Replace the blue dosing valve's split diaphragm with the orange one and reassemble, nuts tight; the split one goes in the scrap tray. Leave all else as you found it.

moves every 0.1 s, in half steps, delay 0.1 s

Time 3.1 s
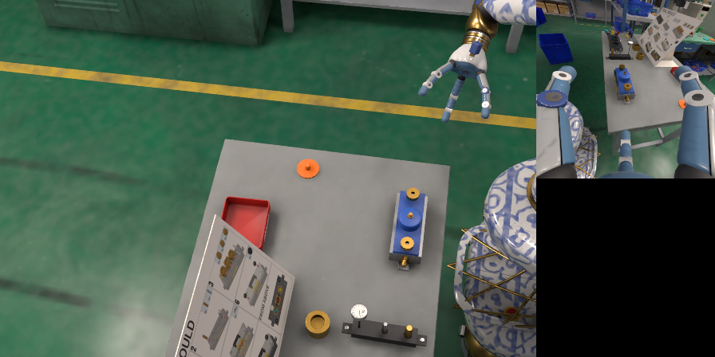C559 R574838496459532415421534551142t500418647i571541647m429541647e638776492

hold
R500496500
R500488500e500490500
R500478500e500476500
R500468500e499466502
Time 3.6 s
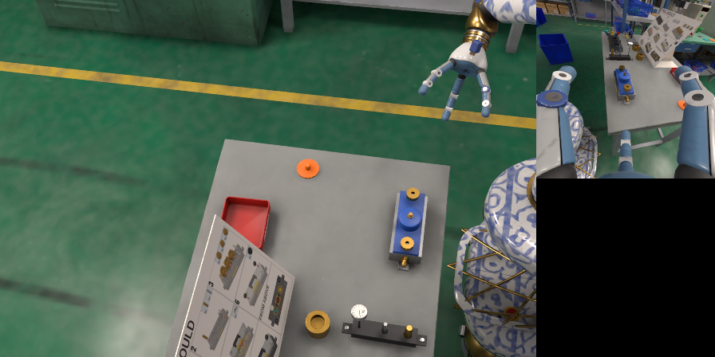C559 R574837496459532415421534551142t500418647i571541647m429541647e639776492

R500460500e500460500
R500450500e501456496
R500448500e501456496
R500452500e500456497
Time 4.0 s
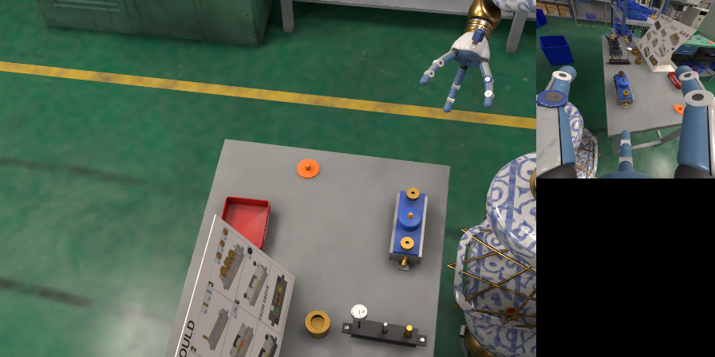C559 R574827496459532415421534551142t500418647i571541647m429541647e639768491

R500454500e500456500
R500456500e500456500
R500460500e500458503
R500458500e500458500
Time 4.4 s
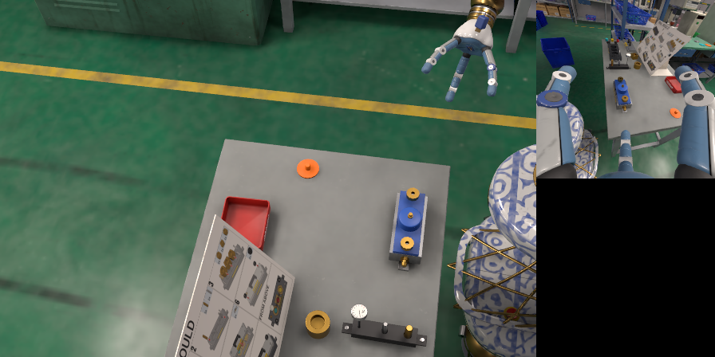C559 R574818496459532415421534551142t500418647i571541647m429541647e639758491

R500456500e500458500
R500458500e500458500
R500458500e500458500
R500460500e499458502
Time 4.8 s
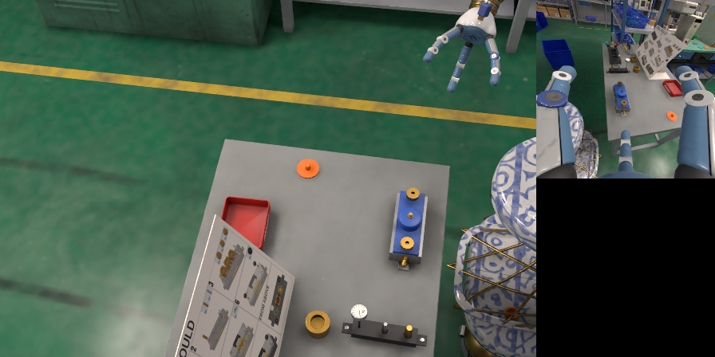C559 R574809496459532415421534551142t500418647i571541647m429541647e639749491

R500458500e500458503
R500458500e502458501
R500456500e500458500
R500456500e498458499
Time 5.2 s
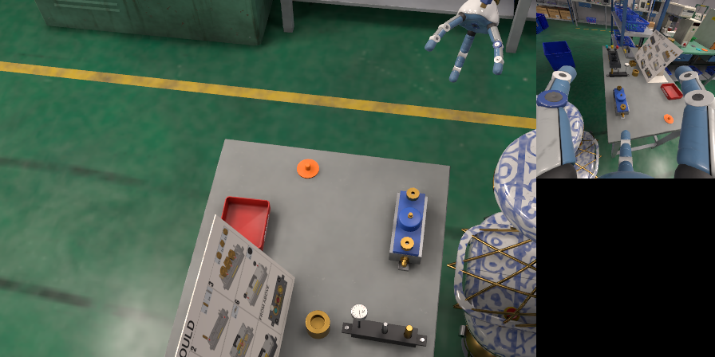C559 R574800496459532415421534551142t500418647i571541647m429541647e639740491

R500458500e500458500
R500460500e500458500
R500460500e500458503
R500462500e499458504
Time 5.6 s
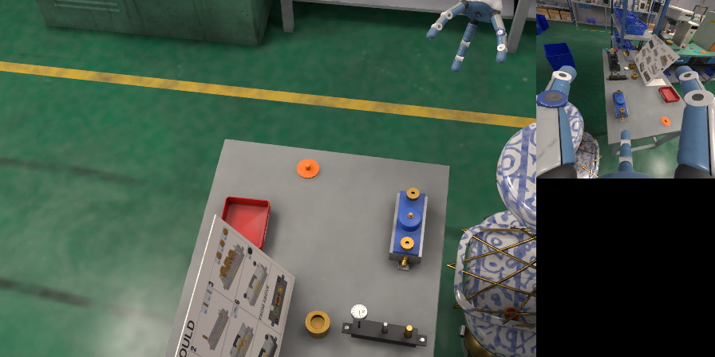C559 R574791496459532415421534551142t500418647i571541647m429541647e639731491

R500470500e499460507
R500482500e499472504
R500492500
hold
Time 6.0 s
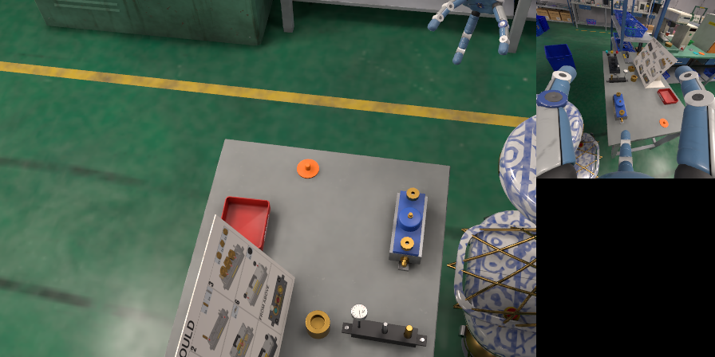C559 R574786496459532415421534551142t500418647i571541647m429541647e638724492

hold
hold
hold
B501506501
B503517502
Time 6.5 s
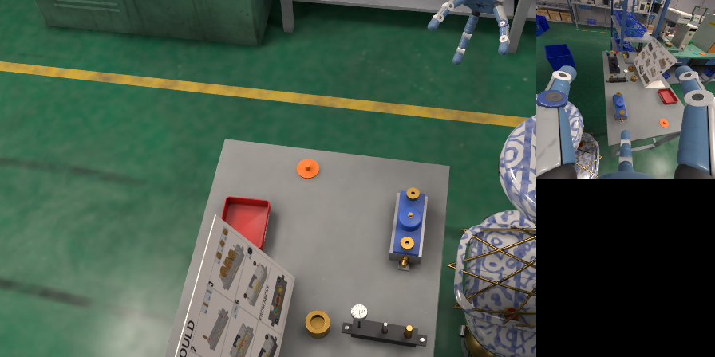C559 R574786496459532415421534551142t500418647i571541647m429541647e638724492

B505529503
B506538504
B507546505
B508551505
